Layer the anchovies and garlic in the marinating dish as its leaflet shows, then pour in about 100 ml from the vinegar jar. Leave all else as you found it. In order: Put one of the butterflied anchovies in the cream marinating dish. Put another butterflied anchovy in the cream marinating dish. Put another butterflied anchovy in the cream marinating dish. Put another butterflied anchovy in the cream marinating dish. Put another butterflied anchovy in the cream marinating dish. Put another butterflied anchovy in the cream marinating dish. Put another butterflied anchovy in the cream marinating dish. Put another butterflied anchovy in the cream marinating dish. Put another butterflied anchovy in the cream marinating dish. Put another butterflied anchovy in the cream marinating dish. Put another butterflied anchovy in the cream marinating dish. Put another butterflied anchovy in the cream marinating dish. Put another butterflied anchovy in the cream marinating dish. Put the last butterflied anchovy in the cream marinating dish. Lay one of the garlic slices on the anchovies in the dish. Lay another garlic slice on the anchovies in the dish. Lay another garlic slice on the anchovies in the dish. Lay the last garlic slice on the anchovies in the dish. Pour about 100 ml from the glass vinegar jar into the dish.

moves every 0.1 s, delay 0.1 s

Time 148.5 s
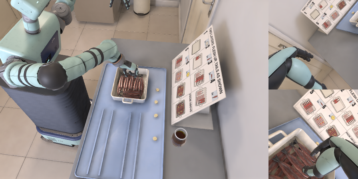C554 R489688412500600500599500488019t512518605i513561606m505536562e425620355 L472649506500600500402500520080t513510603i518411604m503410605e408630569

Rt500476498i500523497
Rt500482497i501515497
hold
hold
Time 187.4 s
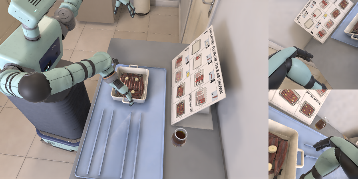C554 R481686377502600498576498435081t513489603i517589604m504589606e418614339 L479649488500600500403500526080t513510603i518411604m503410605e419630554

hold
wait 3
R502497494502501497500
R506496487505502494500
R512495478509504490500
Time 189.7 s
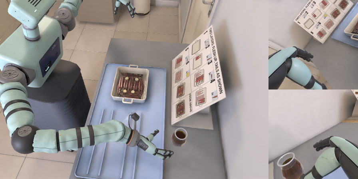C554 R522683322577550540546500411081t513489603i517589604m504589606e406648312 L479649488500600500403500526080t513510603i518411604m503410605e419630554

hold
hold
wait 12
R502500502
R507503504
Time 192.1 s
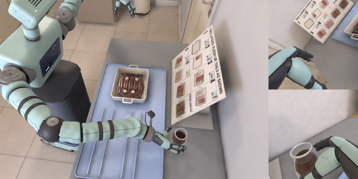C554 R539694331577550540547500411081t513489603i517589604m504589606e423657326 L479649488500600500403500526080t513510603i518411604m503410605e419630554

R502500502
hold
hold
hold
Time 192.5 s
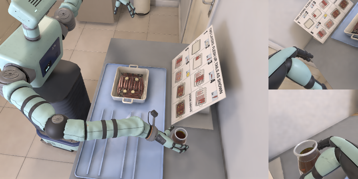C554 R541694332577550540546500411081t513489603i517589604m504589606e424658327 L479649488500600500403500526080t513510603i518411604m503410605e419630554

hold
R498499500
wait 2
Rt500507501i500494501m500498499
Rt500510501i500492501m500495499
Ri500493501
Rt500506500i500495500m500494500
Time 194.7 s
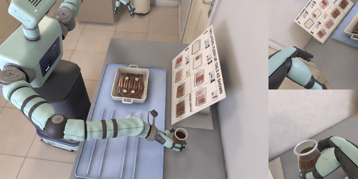C554 R541694332577550540546500411053t512508604i518573605m503574605e424658327 L479649488500600500403500526080t513510603i518411604m503410605e419630554

R498489500
R497480501
R495473502500499500500
R487468507499498501500
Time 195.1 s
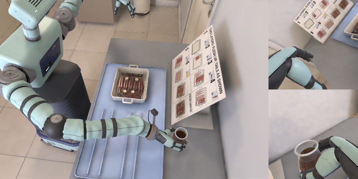C554 R541691332577550540546500411053t512508604i518573605m503574605e423655326 L479649488500600500403500526080t513510603i518411604m503410605e419630554

R478470512498497502500
R469479518497496504500
R463490523497495505500
R462496528497494505500
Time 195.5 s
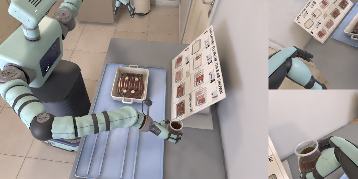C554 R530679338573554542550499414053t512508604i518573605m503574605e414643319 L479649488500600500403500526080t513510603i518411604m503410605e419630554

R464498532497494505500e487485493
R468498535497494505500
R470497538497494505500
R472498539496494505500
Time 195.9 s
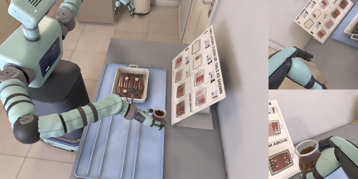C554 R515679352565561544557498418053t512508604i518573605m503574605e409637316 L479649488500600500403500526080t513510603i518411604m503410605e419630554

R473498539496494505500
R473498540497495505500t503522497i499486499m501492499
R473498540497495505500
R473498540497494505500e508487513
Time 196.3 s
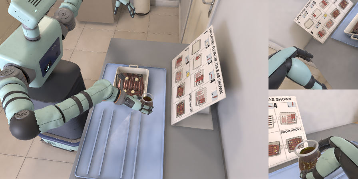C554 R504679367559567545563498422053t512508604i518573605m503574605e410633318 L479649488500600500403500526080t513510603i518411604m503410605e419630554

R473498540496494505500
R474497538496494505500
R475498535497495505500
R478498532498496504500
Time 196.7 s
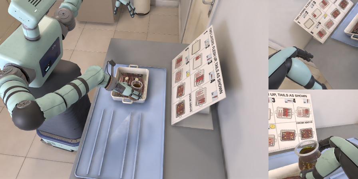C554 R493679384550574546569498428053t512508604i517573605m503574605e413627323 L479649488500600500403500526080t513510603i518411604m503410605e419630554

R481498527498496503500
R485498521498497503500
R488497516499498503500
R491497512499498502500
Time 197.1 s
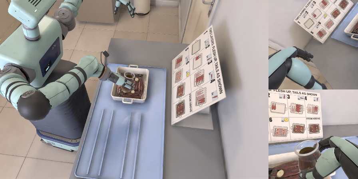C554 R484679397543578545573500431053t513508605i517573605m503574605e417623330 L479649488500600500403500526080t513510603i518411604m503410605e419630554

R493498507
R496498503500499500500
hold
hold
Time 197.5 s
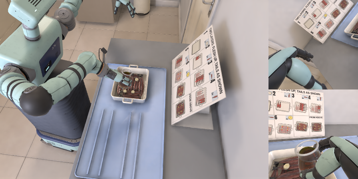C554 R482679400541579545574500433053t513508605i517573605m503574605e418622332 L479649488500600500403500526080t513510603i518411604m503410605e419630554

hold
hold
hold
hold
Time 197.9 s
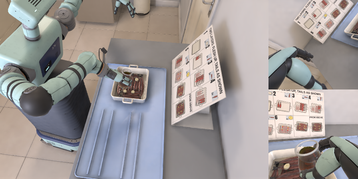C554 R482679400541579546574500433053t513508605i517573605m503574605e418623331 L479649488500600500403500526080t513510603i518411604m503410605e419630554

hold
hold
R498497499496500503500
R498497500493500507500
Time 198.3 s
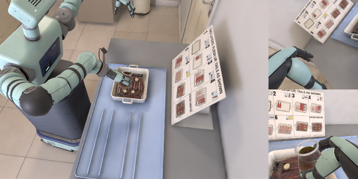C554 R482679400541579546574500433053t513508605i517573605m503574605e418623331 L479649488500600500403500526080t513510603i518411604m503410605e419630554

R499497500490500509500
R498496499488500511500t501522497m502492499
R498496499489500511500
R498497499490500509500
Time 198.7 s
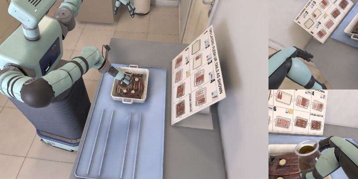C554 R481679400530589533574500433053t513508605i517573605m504574605e419618337 L479649488500600500403500526080t513510603i518411604m503410605e419630554

R498498498491500507500
R498498499493500506500
R499497500494500505500
R499498500495500505500
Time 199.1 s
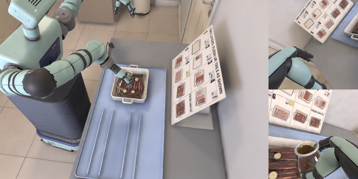C554 R481679399519596521574500433053t512508604i518573605m504574605e420614343 L479649488500600500403500526080t513510603i518411604m503410605e419630554

R498498499495500504500
R498498499495500504500
R499498500496500504500
R499498500496500504500
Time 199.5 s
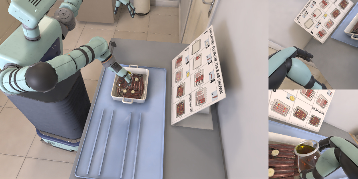C554 R481679399511599512574500433053t512508604i518573605m504574605e422612349 L479649488500600500403500526080t513510603i518411604m503410605e419630554

R499498499496500504500
R499499500495500504500
R499499500495500503500
R499499500496500503500
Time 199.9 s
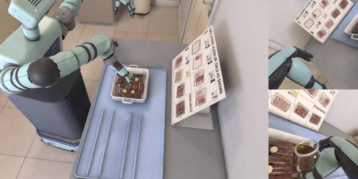C554 R481680399505600506574500433053t512508604i518573605m504574605e423611352 L479649488500600500403500526080t513510603i518411604m503410605e419630554

R499499500496500504500
R499499500495500504500
R499499500495500504500
R499498500496500504500
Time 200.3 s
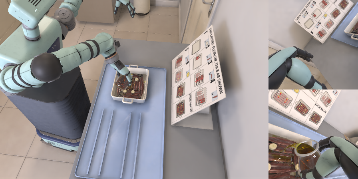C554 R481680399500600499574500433053t512508604i518573605m504574605e424610356 L479649488500600500403500526080t513510603i518411604m503410605e419630554

R499499500496500504500
R499499500496500504500
R499499501495500504500
R500499500495500504500
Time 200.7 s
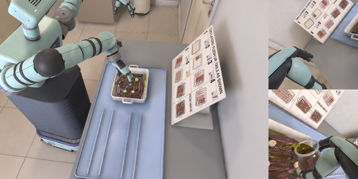C554 R481681399493599493574500433053t512508604i518573605m504574605e425610360 L479649488500600500403500526080t513510603i518411604m503410605e419630554

R500500501496500504500
R499499500496500504500
R499499500495500503500
R500499501495500503500
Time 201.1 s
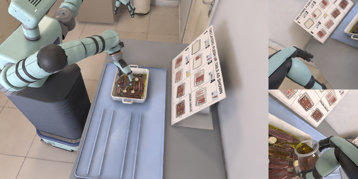C554 R481681399486598486574501433053t512508604i518573605m504574605e426610366 L479649488500600500403500526080t513510603i518411604m503410605e419630554

R500499501496500504500
R499499500496500504500
R499499500495500504500
R500499501495500504500
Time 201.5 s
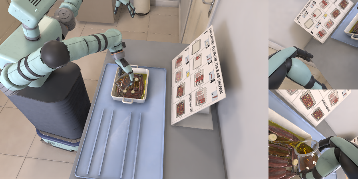C554 R481682400480596478574500433053t512508604i518573605m504574605e427611372 L479649488500600500403500526080t513510603i518411604m503410605e419630554

R500499501496500503500
R499499501497500503500
R499499500497500503500t502522497m500492499
R500499500497500503500
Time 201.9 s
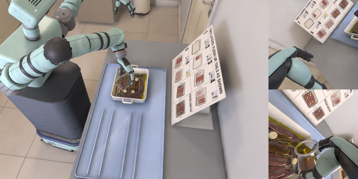C554 R481682400475593473574500433053t512508605i518573605m504574605e428612376 L479649488500600500403500526080t513510603i518411604m503410605e419630554

R500499500497500502500
R499499500497499502500
R498499500498500502500
R499499500499500501500
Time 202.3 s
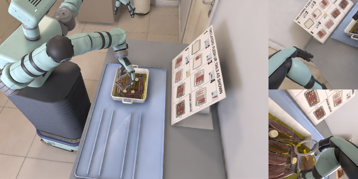C554 R482682400472591468574500433053t513508605i518573605m504574605e428612379 L479649488500600500403500526080t513510603i518411604m503410605e419630554

R499498499499500501500
R499498499
hold
hold
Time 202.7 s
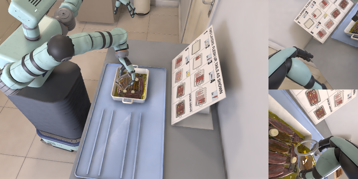C554 R482683400470590467574500433053t513508605i518573605m504574605e428613381 L479649488500600500403500526080t513510603i518411604m503410605e419630554

R498497499502500498500
R497497498504500496500
R496496497507500493500
R496495496509500491500
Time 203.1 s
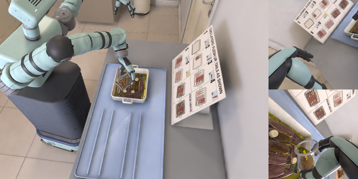C554 R482682400473591470574500433053t513508605i518573605m504574605e428612378 L479649488500600500403500526080t513510603i518411604m503410605e419630554

R496494496511500490500
R496495496513500489500
R496495496513500488500
R496494497513500488500
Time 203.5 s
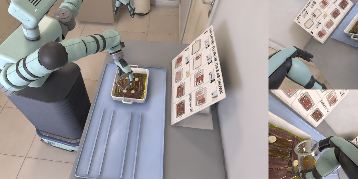C554 R481681399487598486574500433053t513508605i518573605m504574605e426610366 L479649488500600500403500526080t513510603i518411604m503410605e419630554

R497494497514500488500
R497495497514500488500
R497495498513500488500
R498496498513500489500
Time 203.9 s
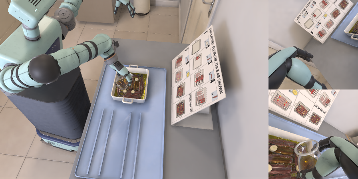C554 R481680399506600507574500433053t513508605i518573605m504574605e422610352 L479649488500600500403500526080t513510603i518411604m503410605e419630554

R498497499511500490500
R498498499508500492500t500522497
R499498500505500496500
hold
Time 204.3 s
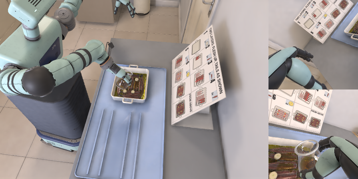C554 R481679399521595523574500433053t513508605i518573605m504574605e420613343 L479649488500600500403500526080t513510603i518411604m503410605e419630554

hold
hold
hold
hold
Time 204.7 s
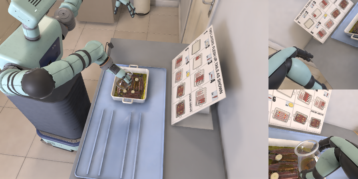C554 R481679400522594525574500433053t512508605i518573605m504574605e420614342 L479649488500600500403500526080t513510603i518411604m503410605e419630554

R499499498
hold
R498498499
hold
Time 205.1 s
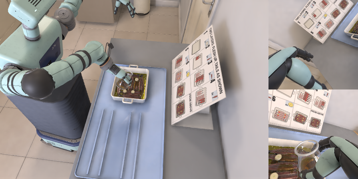C554 R481679399522594525574500433053t512508605i518573605m504574605e420614342 L479649488500600500403500526080t513510603i518411604m503410605e419630554

hold
hold
hold
hold
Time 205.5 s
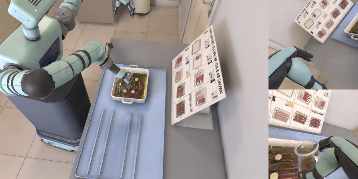C554 R481679399522594525574500433053t512508605i518573605m504574605e419614342 L479649488500600500403500526080t513510603i518411604m503410605e419630554

hold
hold
hold
hold
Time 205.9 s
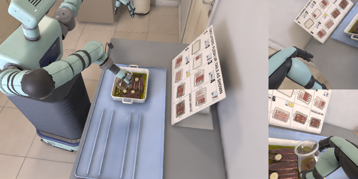C554 R481679399522594525574500433053t512508605i518573605m504574605e419614342 L479649488500600500403500526080t513510603i518411604m503410605e419630554

hold
hold
hold
hold
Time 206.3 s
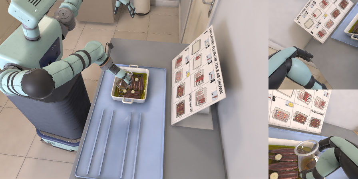C554 R481679399522594525574500433053t512508605i518573605m504574605e419614342 L479649488500600500403500526080t513510603i518411604m503410605e419630554

R499498498
R502498494501501498500
R506498488502502497500
R512498479503503496500
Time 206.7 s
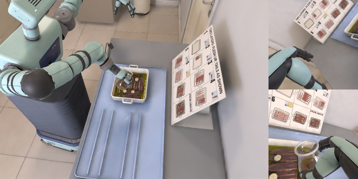C554 R482679398523594525574500433053t512508605i518573605m504574605e419614341 L479649488500600500403500526080t513510603i518411604m503410605e419630554

R518499470504503494500
R522499464505504493500
R525498460506505492500
R526498459506506492500
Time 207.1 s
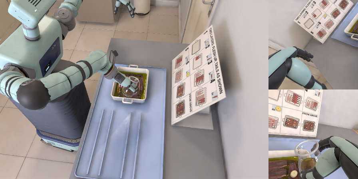C554 R490679387531590529570499429053t512508605i518573605m504574605e416619333 L479649488500600500403500526080t513510603i518411604m503410605e419630554

R525499459506506491500
R525498460506505491500
R526498460506505492500
R526499459506505491500
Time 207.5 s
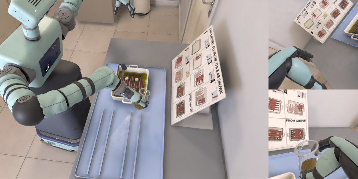C554 R503679369544583535564498423053t512508604i518573605m504574605e413626324 L479649488500600500403500526080t513510603i518411604m503410605e419630554

R526499459506505491500
R526499461506506491500
R527498463506506491500
R529498467506505492500
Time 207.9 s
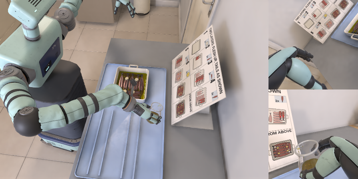C554 R516679351557573538557498418053t512508604i518573605m504574605e412634320 L479649488500600500403500526080t513510603i518411604m503410605e419630554

R529498472506505492500t503522497i499485499
R529499477505505492500
R528501481504504493500
R525506485504504494500
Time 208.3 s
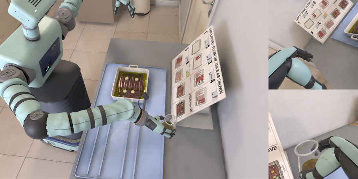C554 R530679339567563539551499414053t513508605i517572605m504574605e417642321 L479649488500600500403500526080t513510603i518411604m503410605e419630554

R520511488503503495500
R514515493502502496500
R508517496501502497500
R503517498
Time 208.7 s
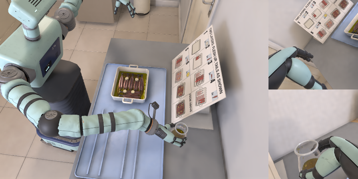C554 R539684333572557540548500412053t513508605i517572605m504574605e423650326 L479649488500600500403500526080t513510603i518411604m503410605e419630554

R500515500
R499512501
R498510501
R498506501
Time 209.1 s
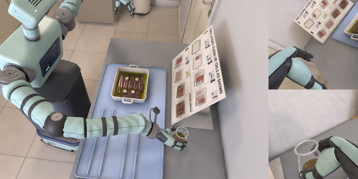C554 R541693332573556539547500412053t513508605i517572605m504574605e425656328 L479649488500600500403500526080t513510603i518411604m503410605e419630554

R498503500
R498500500501500500500
hold
hold
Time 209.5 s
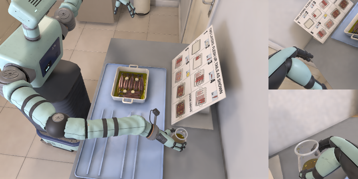C554 R541694332573555539547500412053t513508605i517572605m504574605e425657328 L479649488500600500403500526080t513510603i518411604m503410605e419630554

hold
Rt501522497
R497498501
hold
